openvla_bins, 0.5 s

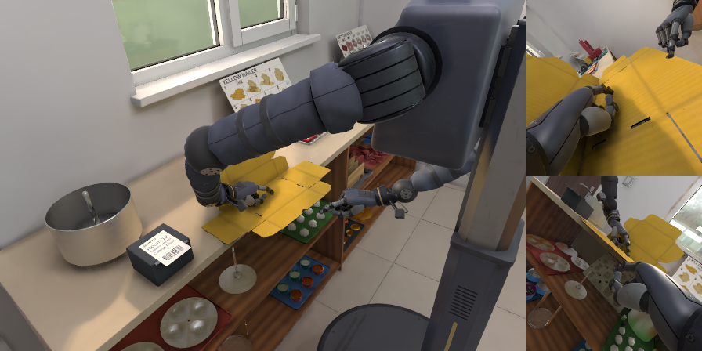R 242 139 1111, -49 69 53, -86 -49 -15, 0, tips 33 79 95, 29 110 122, 6 40 64, -10 38 59, -22 37 55. L -20 104 1122, 31 64 71, -57 72 -39, 0, tips 32 -81 91, 29 -116 118, 5 -40 64, -10 -37 59, -22 -37 54. Base. Camera 1433, -8 -85 -52

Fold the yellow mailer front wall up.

100 78 127 126 129 112 0 128 128 128 128 128 128 128 128 128 128 128 128 128 128 128 128 128 128 128 128 128 0 128 131 131 128 131 129 128 128 128 128 128 128 128 128 128 128 128 128
